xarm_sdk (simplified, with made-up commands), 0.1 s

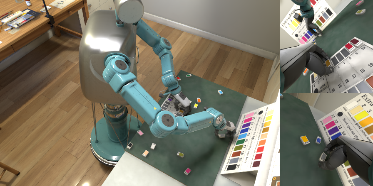R 624 -307 32, -1 0 -100, 99 11 -1, 44, tips 15 18 124, 21 76 125, 4 77 125. L 414 -159 33, 0 0 -100, -87 49 0, 29, tips 15 -24 124, 21 -68 126, 4 -68 126. Base. Camera 183 -962 1102, -1 66 -75, 100 2 1
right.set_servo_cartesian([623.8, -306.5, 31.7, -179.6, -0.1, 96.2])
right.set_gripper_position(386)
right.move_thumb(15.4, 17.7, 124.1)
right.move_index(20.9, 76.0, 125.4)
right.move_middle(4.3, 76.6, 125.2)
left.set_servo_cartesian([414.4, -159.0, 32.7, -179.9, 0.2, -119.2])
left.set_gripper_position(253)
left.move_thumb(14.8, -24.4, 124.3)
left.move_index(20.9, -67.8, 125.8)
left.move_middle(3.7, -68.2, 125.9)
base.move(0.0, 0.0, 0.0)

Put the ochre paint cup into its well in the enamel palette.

right.set_servo_cartesian([623.8, -306.5, 26.7, -179.7, -0.1, 96.2])
right.set_gripper_position(312)
right.move_thumb(15.4, 22.7, 124.1)
right.move_index(20.9, 71.0, 125.5)
right.move_middle(4.3, 71.5, 125.2)
left.set_servo_cartesian([414.0, -159.0, 31.7, -179.9, 0.2, -119.2])
left.set_gripper_position(270)
left.move_thumb(14.8, -22.4, 124.3)
left.move_index(20.9, -68.8, 124.8)
left.move_middle(3.7, -69.2, 124.9)
base.move(0.2, -0.1, 0.0)
